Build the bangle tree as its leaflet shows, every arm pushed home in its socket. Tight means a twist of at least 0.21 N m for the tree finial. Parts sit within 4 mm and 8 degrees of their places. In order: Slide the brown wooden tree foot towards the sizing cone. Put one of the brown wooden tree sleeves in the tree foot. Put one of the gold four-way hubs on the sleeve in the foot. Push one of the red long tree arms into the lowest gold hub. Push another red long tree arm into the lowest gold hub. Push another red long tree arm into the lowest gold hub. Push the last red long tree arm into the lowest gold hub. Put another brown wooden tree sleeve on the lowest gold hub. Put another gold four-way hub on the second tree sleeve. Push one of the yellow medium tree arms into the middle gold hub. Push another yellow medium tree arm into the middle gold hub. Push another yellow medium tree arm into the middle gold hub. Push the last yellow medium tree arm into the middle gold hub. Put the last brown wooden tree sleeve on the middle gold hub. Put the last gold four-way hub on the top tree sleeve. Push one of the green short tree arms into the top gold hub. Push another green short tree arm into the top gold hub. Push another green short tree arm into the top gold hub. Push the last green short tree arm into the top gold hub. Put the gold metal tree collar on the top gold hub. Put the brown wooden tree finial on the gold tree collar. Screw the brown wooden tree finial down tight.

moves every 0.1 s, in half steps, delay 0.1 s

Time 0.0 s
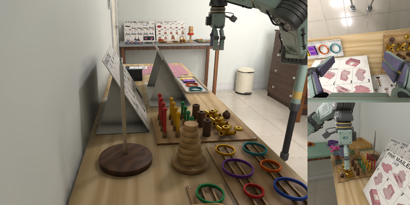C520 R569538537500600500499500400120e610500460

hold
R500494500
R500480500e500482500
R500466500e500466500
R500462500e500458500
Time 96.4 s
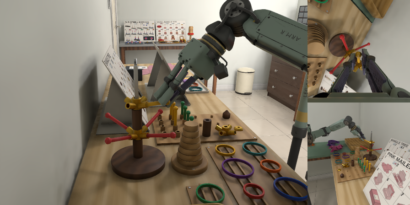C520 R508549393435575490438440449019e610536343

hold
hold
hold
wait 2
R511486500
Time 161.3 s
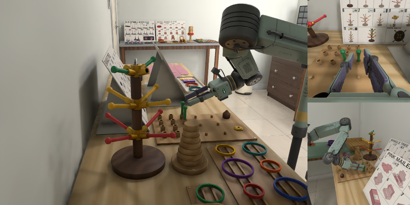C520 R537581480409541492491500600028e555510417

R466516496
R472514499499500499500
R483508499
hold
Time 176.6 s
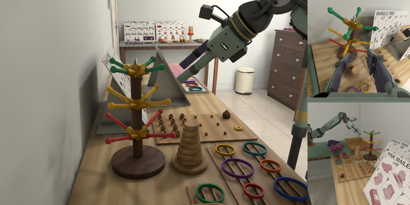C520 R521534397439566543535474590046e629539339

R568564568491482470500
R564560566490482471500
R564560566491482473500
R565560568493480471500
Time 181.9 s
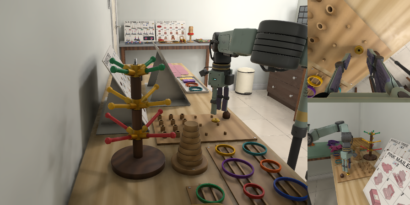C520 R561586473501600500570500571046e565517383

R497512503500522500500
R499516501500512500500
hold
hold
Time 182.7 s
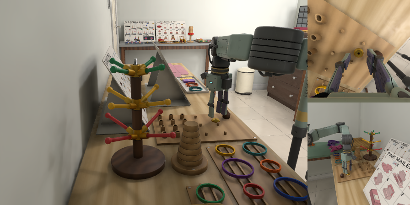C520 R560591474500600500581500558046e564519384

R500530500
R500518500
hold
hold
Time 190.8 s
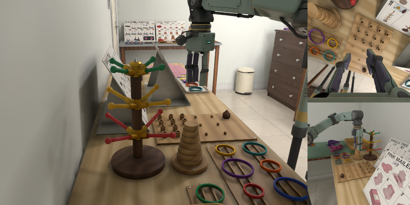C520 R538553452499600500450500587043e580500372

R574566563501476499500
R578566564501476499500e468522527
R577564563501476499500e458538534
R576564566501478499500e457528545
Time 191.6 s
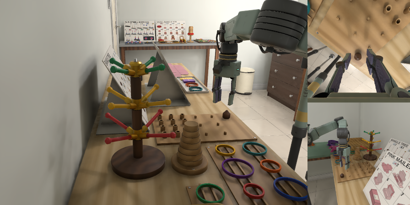C520 R569580478500600499425500566043e566507386

R519532515501496499500
R506516503
hold
hold
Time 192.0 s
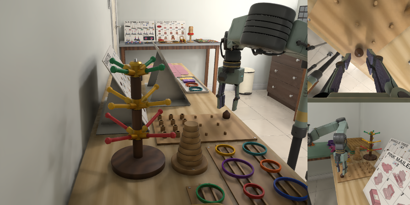C520 R573586481500600499423500564043e563509393

hold
R499510501
R499524501
R500534500501500501500
R500536500
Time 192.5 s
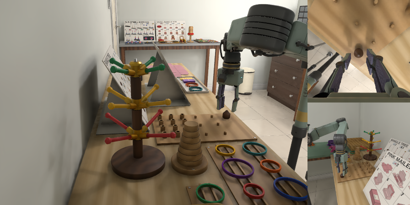C520 R573588481500600500423500564043e562510393

R500530500
R500522500
R500512500
hold
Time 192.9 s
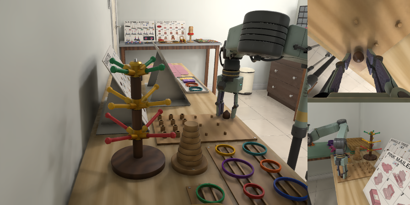C520 R573594481500600500423500564043e561513393

hold
R500500500500500500460
R500500500500500500460
R500500500500500500460
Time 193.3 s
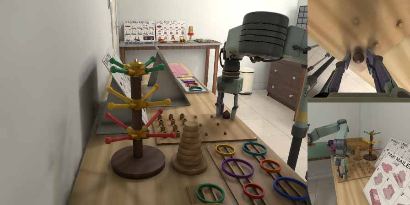C520 R573595481499600500423499564042e561513393

R500500500500500500461
hold
hold
hold
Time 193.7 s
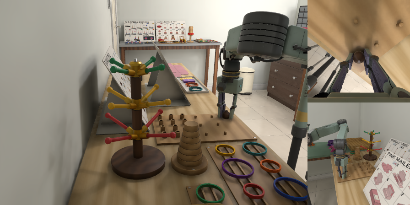C520 R573595481499600500423499564029e561513393

hold
R499480499
R495460494500496500500
R478442474500486500500
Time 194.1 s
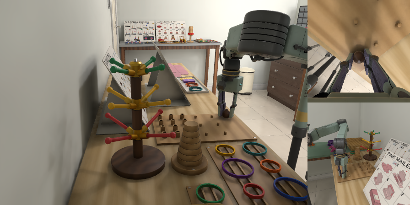C520 R572592481499600500423499564028e561512393

R461434452500474500500
R449432438500466497500
R442432434499462499500e550478433
R439434431499460499500
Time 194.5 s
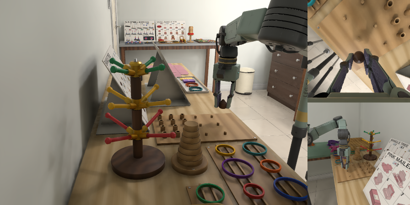C520 R566581473500600501414499551028e569506383

R441434430500460500500
R441434430499460501500
R439434431499460501500
R439436431499462499500
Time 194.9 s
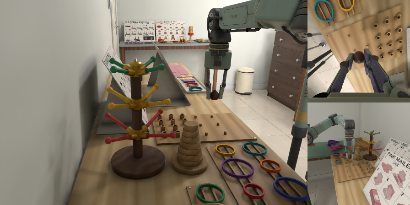C520 R552565457499600501402499521028e580501371

R441436430499462499500e535482476
R442436431499462501500
R443436432499462501500
R441436432500462500500
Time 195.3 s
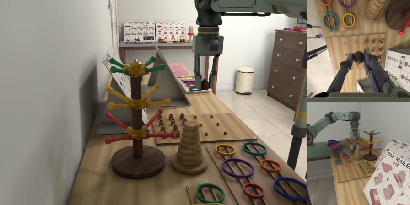C520 R540552442500600501400500494028e588497366

R438434429500460500500
R438438432499460501500
R438440435497462500500e502480511
R435442438497462500500
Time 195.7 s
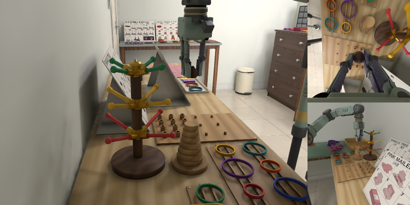C520 R527539428500600501406500466028e592491366

R430444439499462501500
R425446442499460501500
R422450444499460501500
R416456450499462501500
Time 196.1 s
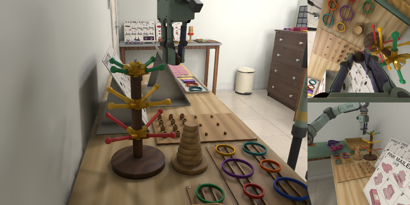C520 R515528417500600501417501445028e589488371

R411462454499462501500
R414470460499464501500
R421478467499468501500
R443494479499478501500
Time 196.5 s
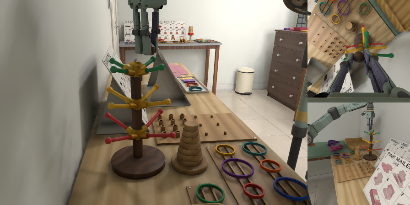C520 R495519406501600501437501422028e579487383

R466508490497488503500
R486510497
hold
hold
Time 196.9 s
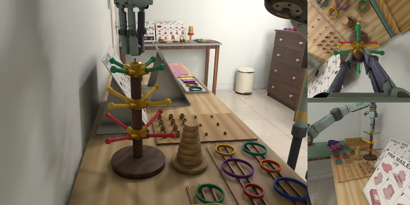C520 R489520404500600500443500417028e573489390

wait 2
R500506500
R499510501
R499510501
R500508500
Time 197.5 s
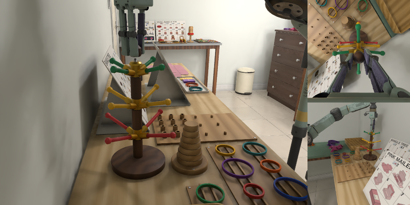C520 R489521404500600500443500418028e573490389

R500508500
R500510500500508500500
R501506501500546500500
R500502500500588500500
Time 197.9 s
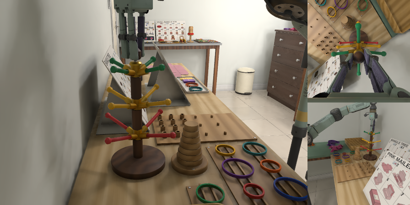C520 R489522404500600500443500418028e573490389

R500502500500610500500
R500502500500616500500
R501502499500618500500
R500502497500616500500
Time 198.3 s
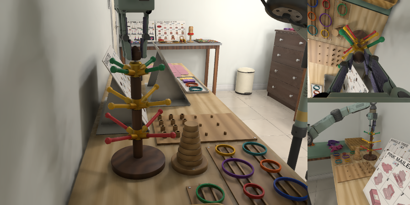C520 R489522405500600500406500465028e573492388

R499502499500616500500
R499502499500614500500
R499502499500618500500
R499502499500616500500
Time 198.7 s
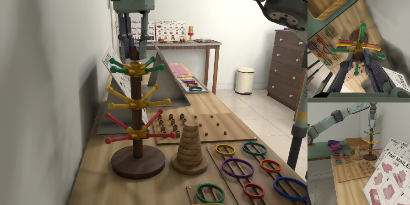C520 R489522404500600500416500554028e572494388

R499502499501616501500
R499502499501616501500
R499502499500616500500
R499502499500616500500
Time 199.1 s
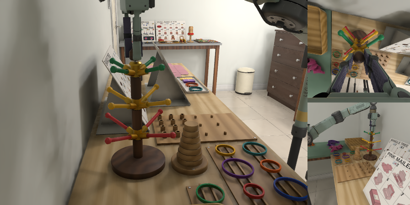C520 R489522404500600501472500596028e571495388

R500502500500614500500
R500502500500616500500
R500502500501616499500
R500502500501618499500
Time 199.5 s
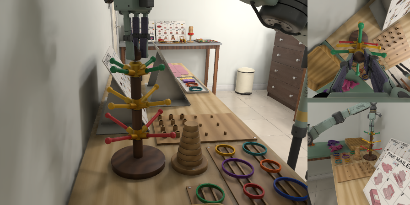C520 R489523404501600500559500581028e570496388

R500502500500618500500
R500502500500618500500
R500502500501616499500
R500502500501616499500
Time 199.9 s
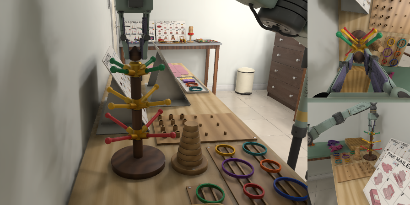C520 R489523404500600500599500511028e570497388

R500502500500614500500
R500502500500614500500
R500502500500616500500
R500502500500614500500
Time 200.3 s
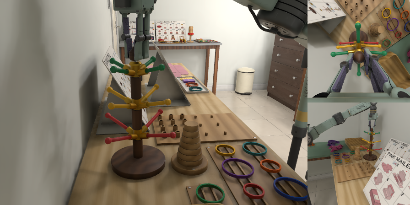C520 R489523404500600500575500434028e569498388

R500502500500616500500
R500502500500610500500
R500502500500570500500
R500502500500530500500
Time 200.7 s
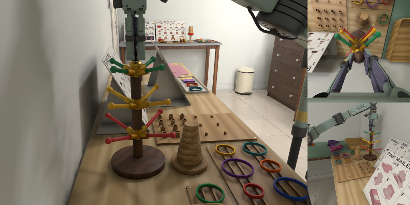C520 R489523405500600500506500400028e569499387

hold
hold
R500502500500500500510
R500502500500500500508
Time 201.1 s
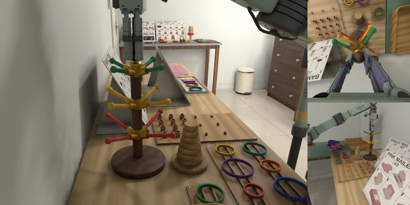C520 R489523405500600500492499400028e569499387

hold
hold
R500500500500492500500
R500498500500454500500
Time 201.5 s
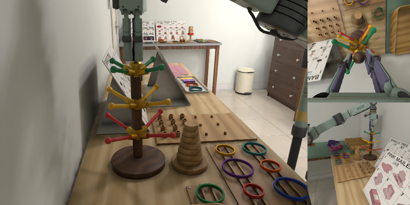C520 R489523405500600499492499400036e569499387

R500498500500412500500
R500498500500388500500
R500500500500384500500
R500500500500386500500
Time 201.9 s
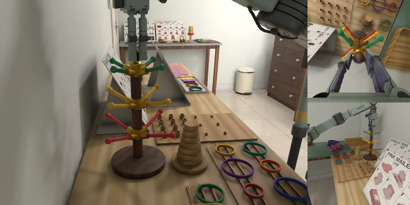C520 R489523404500600499541499409036e569499387

R500498500500386500500
R499498499500384500500e497502506
R499500499500384500500
R500502500500386500500
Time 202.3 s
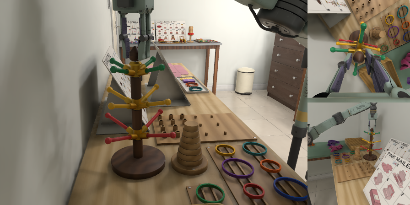C520 R489522404501600500595499468036e569498388

R500500500500384500500
R500498500500386500500
R500500500500386500500
R500500500500386500500
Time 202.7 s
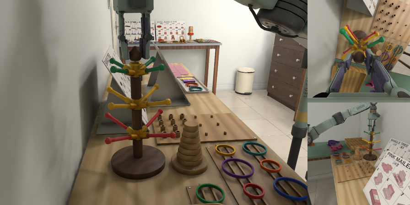C520 R489523404501600500589499547036e570498388

R501500499500388500500
R501500499500386500500
R500500500500384500500
R500500500500384500500
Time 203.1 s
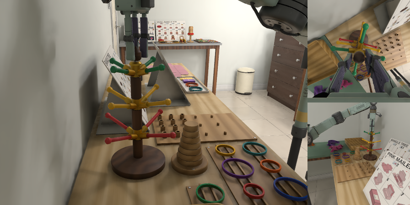C520 R489523404500600500527499596036e570497388

R500500500500384500500
R501500499500384500500
R500500500500388500500
R501500501500388500500
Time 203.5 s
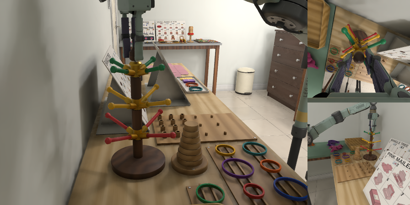C520 R489523404500600500448500585036e571495387

R501500501500384500500
R500500500500384500500
R500500500500386500500
R500500500500386500500
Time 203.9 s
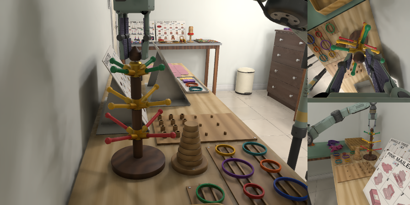C520 R489523404500600500402500521036e572493387

R500500500500394500500
R500500500500430500500
hold
hold
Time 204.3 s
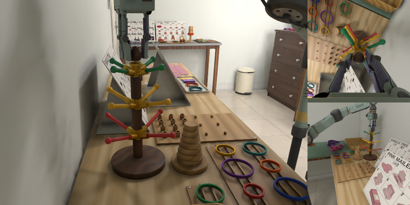C520 R489523404500600500411499454036e573492388

R500500500500500500464
hold
hold
hold
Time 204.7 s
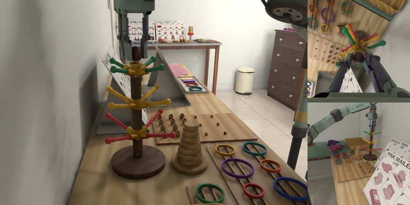C520 R489523404500600500412499452031e573492388

hold
hold
R500500500500508500500
R500500500500546500500
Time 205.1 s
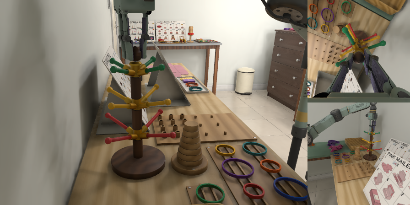C520 R489523404500600500412499452028e573492388

R500500500500586500500
R500500500500610500500
R500500500500614500500
R500500500501616499500
